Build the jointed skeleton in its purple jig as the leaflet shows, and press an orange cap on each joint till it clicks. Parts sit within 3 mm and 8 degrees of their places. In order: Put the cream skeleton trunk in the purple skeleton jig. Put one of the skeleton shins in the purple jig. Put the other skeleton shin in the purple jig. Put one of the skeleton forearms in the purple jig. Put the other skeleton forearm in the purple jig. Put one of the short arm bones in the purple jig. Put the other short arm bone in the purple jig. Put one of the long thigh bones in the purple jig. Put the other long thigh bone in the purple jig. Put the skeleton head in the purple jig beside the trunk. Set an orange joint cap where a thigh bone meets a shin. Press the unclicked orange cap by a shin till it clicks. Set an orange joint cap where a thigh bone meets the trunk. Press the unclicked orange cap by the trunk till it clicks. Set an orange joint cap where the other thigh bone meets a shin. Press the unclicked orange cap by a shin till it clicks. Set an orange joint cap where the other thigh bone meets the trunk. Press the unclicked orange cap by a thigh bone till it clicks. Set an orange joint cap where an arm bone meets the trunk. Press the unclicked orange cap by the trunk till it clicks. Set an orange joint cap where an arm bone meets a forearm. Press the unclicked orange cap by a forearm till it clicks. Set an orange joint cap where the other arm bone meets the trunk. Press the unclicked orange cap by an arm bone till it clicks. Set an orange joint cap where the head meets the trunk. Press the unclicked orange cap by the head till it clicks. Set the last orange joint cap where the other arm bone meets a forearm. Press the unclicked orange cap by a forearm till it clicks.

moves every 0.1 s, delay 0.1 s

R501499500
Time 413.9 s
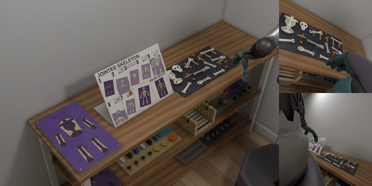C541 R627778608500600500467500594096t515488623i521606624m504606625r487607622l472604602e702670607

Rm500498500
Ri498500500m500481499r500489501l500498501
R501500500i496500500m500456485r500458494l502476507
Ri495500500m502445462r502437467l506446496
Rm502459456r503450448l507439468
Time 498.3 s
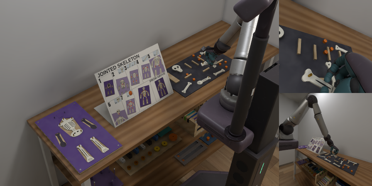C541 R602821673500600499480501598003t518533606i518558608m507545563r490542556l478541551e628692607

R477497457501505500500
R483498468
R489498479
hold
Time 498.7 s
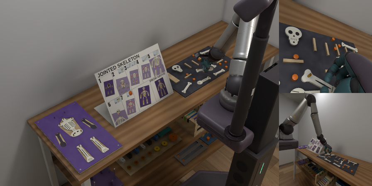C541 R594820658500600500486500599003t518533606i518558608m507545563r490542556l478541551e622687604

R498499495
hold
hold
hold
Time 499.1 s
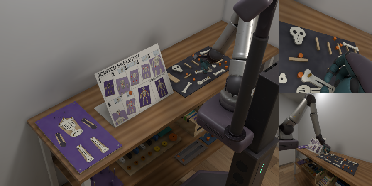C541 R592819655500600500487500599003t518533606i518558608m507545563r490542556l478541551e621687603

B500504500
B500514499
B500529499
R498498497501500500500 B501543498
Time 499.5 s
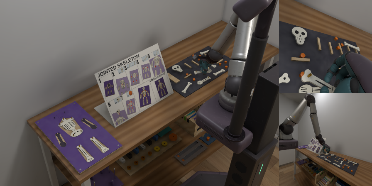C541 R590820654500600500487500599003t518533606i518558608m507545563r490542556l478541551e619687602

B501553498
B501559498
B501559498
B501555498
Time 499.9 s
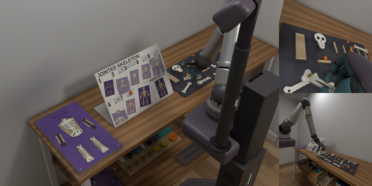C541 R572819638500600501487500599003t518533606i518558608m507545563r490542556l478541551e603687588

B501546498
B500534498
B500520499
hold
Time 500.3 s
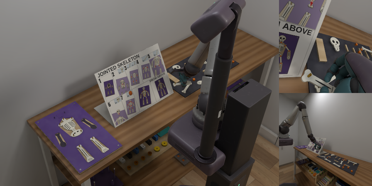C541 R558819626500600501488499599003t518533606i518558608m507545563r490542556l478541551e588687575

hold
hold
hold
hold
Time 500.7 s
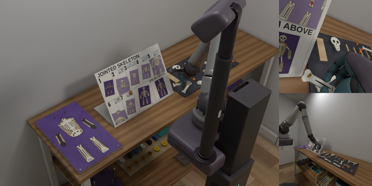C541 R559819627500600500488500599003t518533606i518558608m507545563r490542556l478541551e587687574

hold
hold
hold
R500499493
